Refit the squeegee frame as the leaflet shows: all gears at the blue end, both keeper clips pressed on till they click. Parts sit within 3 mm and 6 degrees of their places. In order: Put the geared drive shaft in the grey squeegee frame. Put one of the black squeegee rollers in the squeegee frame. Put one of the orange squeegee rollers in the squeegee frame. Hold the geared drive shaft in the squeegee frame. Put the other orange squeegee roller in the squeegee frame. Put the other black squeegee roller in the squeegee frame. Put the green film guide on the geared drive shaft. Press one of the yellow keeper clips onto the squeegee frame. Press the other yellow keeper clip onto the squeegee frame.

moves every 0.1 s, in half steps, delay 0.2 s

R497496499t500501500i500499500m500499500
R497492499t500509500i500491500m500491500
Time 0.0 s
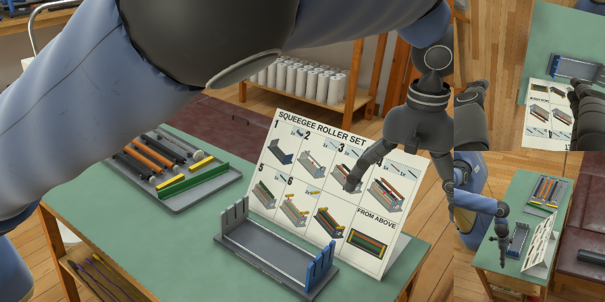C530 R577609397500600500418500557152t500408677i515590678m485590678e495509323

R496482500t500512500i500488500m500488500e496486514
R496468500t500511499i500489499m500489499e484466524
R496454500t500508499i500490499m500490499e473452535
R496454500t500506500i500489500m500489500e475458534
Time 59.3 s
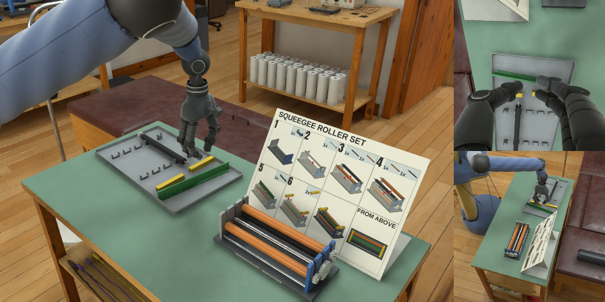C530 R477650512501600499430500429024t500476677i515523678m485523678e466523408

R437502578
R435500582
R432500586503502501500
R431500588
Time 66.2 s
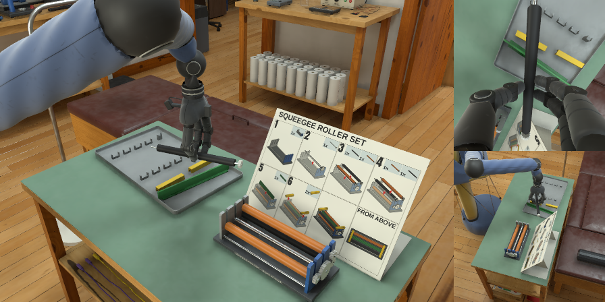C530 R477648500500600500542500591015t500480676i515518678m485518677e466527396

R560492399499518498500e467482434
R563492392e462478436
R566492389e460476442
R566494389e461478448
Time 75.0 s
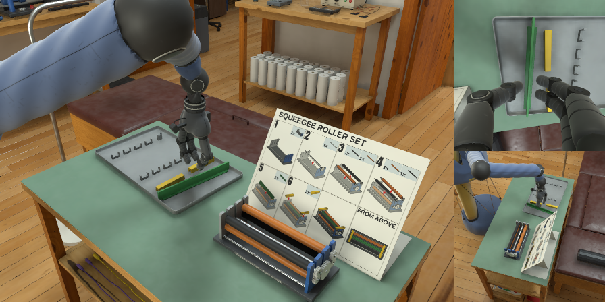C530 R473661512496600506438493578024t500476676i515522678m485522678e470531405

R495534498t500501500i500499500m500499500
R493536499t500507498i500494499m500495499
R495532498t500500501i500500501m500500501
R495526498t500503499i500498499m500498499
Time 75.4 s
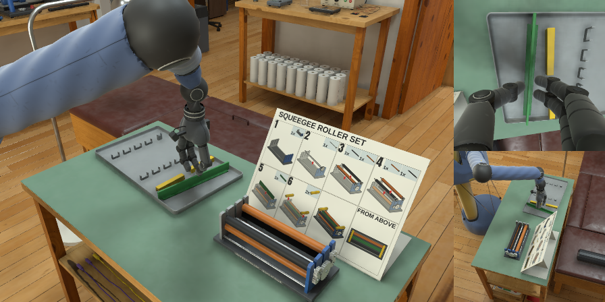C530 R473669511495600506438493578017t500480675i515519677m485519677e472535407

R496518500t500510496i500492497m500492497
R498508501t500501500i500499500m500499500
R497500499t500504499i500496500m500497500
Rt500492504i500505503m500504503
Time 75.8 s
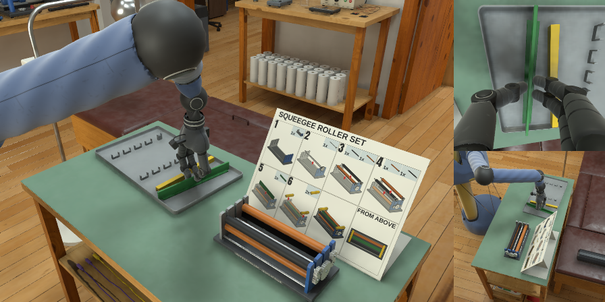C530 R472674512495600506438493578004t500488673i515514675m485514675e474539408

Ri500504502
Rt500499502i500499501m500499501
Rt500504500i500495500m500495500
Rt500506500
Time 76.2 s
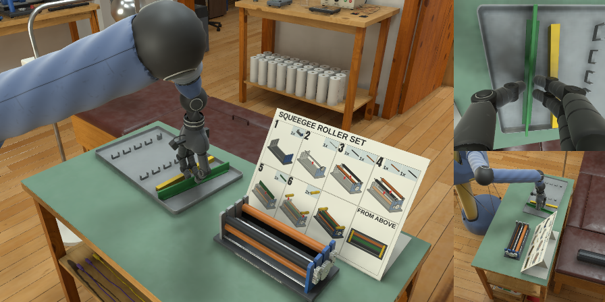C530 R472674512495600506438493578014t500481677i515517678m485517678e474540408

Rt500505500i500495500m500495500
Rt500505500i500495500m500495500
Rt500504498i500497499m500497499
Rt500511495i500492496m500492496
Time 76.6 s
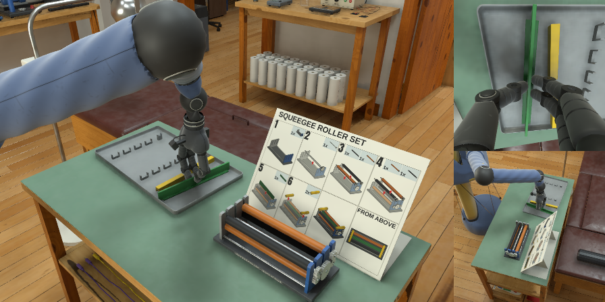C530 R472674512495600506438493578003t500487677i515512679m485512679e474540408

Rt500518490i500486493m500486493
Rt500521489i500485492m500484492
Ri500484493m500484493
Rt500520490
hold
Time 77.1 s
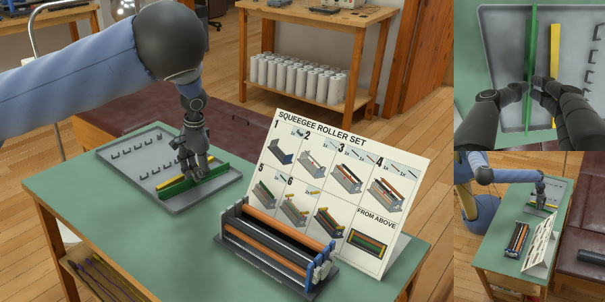C530 R472675512495600506438493578000t500488676i515511678m485511678e474540408

hold
R499482498
R498464496
R498436488e482462482
R499416476500502500500e472448467
